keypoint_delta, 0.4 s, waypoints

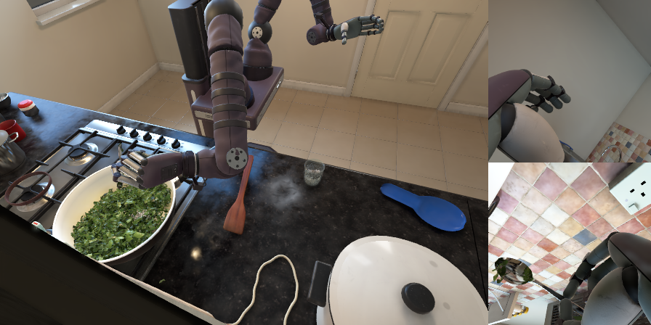R -323 410 402, -91 -16 37, -33 -26 -91, 0, tips 17 31 122, 17 47 123, 7 37 66, -9 36 57, -23 35 52. L 407 407 997, 10 -9 -99, -90 41 -12, 114, tips 15 24 137, 21 -109 141, 4 -109 141, -13 -110 136, -28 -111 118. Camera 1587, -5 74 67, 100 7 0

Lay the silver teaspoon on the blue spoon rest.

R653448514507596500502596502t501506498i501494497m500500500r500499501l500500500 L500500500500500500500500500
